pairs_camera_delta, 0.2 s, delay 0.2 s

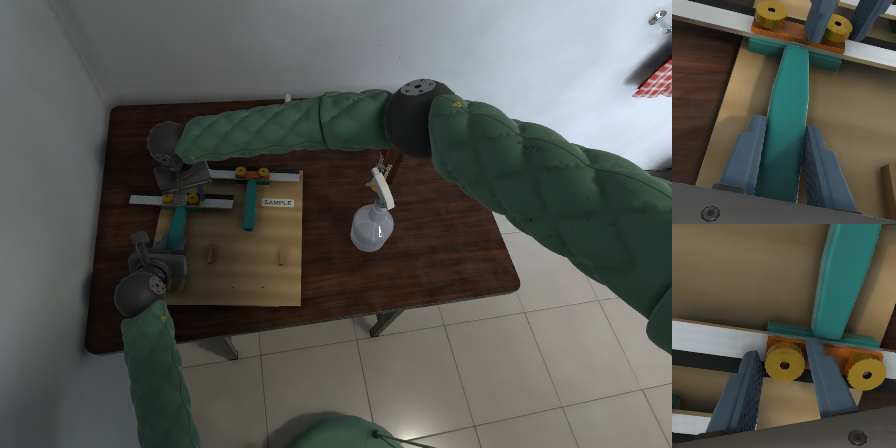R -357 -65 961, -12 46 88, -91 29 -28, 34. L -390 42 925, -7 -45 89, 99 5 11, 28. Base. Camera 906, 12 -47 -88

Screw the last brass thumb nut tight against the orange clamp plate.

R: position x=+0 y=+0 z=-1 rotation rx=+1.3 ry=-5.4 rz=-10.2 grip=-34 | L: position x=+0 y=+0 z=+0 rotation rx=+0.2 ry=+0.0 rz=+0.0 grip=-28 | base forward=+0 left=+0 turn_left=+0.0
